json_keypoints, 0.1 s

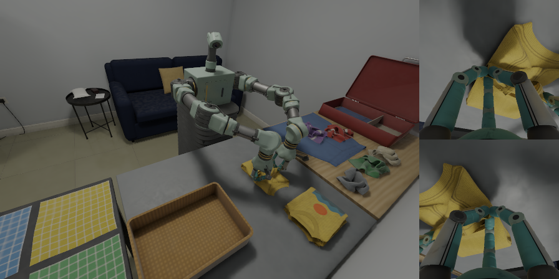R 627 -79 839, 0 3 -100, -87 -48 -2, 2, tips 0 -8 146, 5 5 147, -11 7 145. L 631 76 838, 0 -4 -100, 85 -52 2, 2, tips 0 7 146, 7 -6 147, -9 -7 145. Base. Camera 946 -623 1492, -64 47 -61, 54 84 8
{"right": {"points": [626.7, -82.6, 958.5, 636.8, -73.2, 838.8, 617.2, -84.0, 838.3], "thumb": [0.0, -7.7, 145.8], "index": [4.8, 4.9, 147.1], "middle": [-10.8, 7.3, 144.5]}, "left": {"points": [631.4, 81.3, 957.7, 640.8, 70.6, 838.0, 621.9, 82.1, 837.6], "thumb": [0.0, 6.8, 146.4], "index": [6.6, -5.9, 147.4], "middle": [-9.1, -6.9, 144.9]}, "base": [0.0, 0.0, 0.000]}

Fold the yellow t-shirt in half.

{"right": {"points": [627.5, -83.5, 958.1, 643.9, -70.6, 838.5, 611.6, -88.5, 837.8], "thumb": [0.0, -26.7, 145.8], "index": [22.8, 12.8, 146.1], "middle": [-22.8, 13.3, 145.5]}, "left": {"points": [633.2, 81.1, 958.3, 648.4, 67.9, 838.6, 617.5, 86.4, 838.1], "thumb": [0.0, 26.8, 146.4], "index": [22.6, -12.9, 146.4], "middle": [-23.1, -13.0, 146.0]}, "base": [0.0, -0.1, 0.000]}
